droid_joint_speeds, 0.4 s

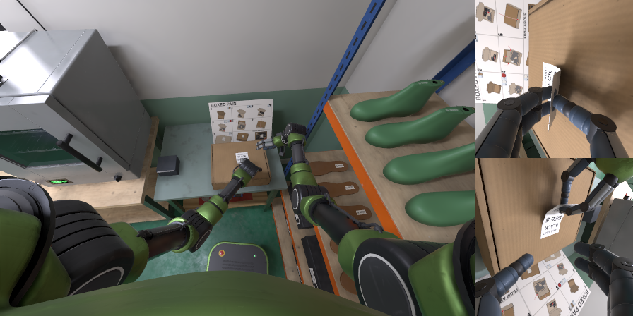R joints 0 29 59 12 -72 -105, 672 -96 1012, 5 77 -64, -35 61 71, 54, tips 0 -36 146, 12 35 146, -12 35 147. L joints -32 12 70 -11 -71 44, 604 5 939, 81 14 -57, -57 -10 -82, 0, tips 0 6 144, 12 -5 146, -12 -5 146. Torso joints 826. Base. Camera 102 3 1816, 52 4 -85, 7 -100 0

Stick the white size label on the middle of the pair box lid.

[0.00, -0.01, 0.01, 0.00, 0.00, 0.00, 0.57, 0.000, 0.000, 0.000, 0.000, 0.000, 0.000, 0.000, 0.000, 0.000, 0.00, 0.01, -0.01, 0.00, 0.00, 0.00, 1.00, 0.000, 0.000, 0.000, 0.000, 0.000, 0.000, 0.000, 0.000, 0.000, 0.000, 0.000, 0.000, 0.000]
